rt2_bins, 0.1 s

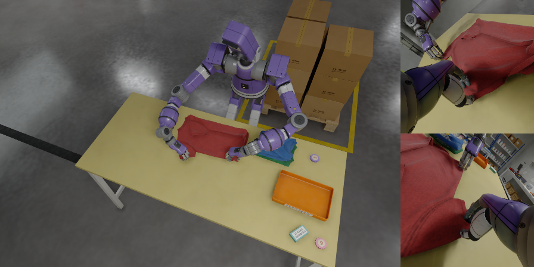R 590 -233 16, 0 0 -100, 14 99 0, 28, tips 15 26 124, 21 69 125, 4 70 125, -13 68 122. L 493 88 16, 0 0 -100, 0 100 0, 27, tips 15 -27 124, 21 -67 125, 4 -70 125, -13 -68 121. Base. Camera 1332 282 1432, -53 -27 -80, -38 92 -5

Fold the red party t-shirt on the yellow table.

0 128 129 128 128 128 128 255 129 134 124 127 124 126 128 126 127 128 128 128 128 127 128 128 128 128 255 129 124 126 128 131 127 128 130 128 128 128 128 128 128 128
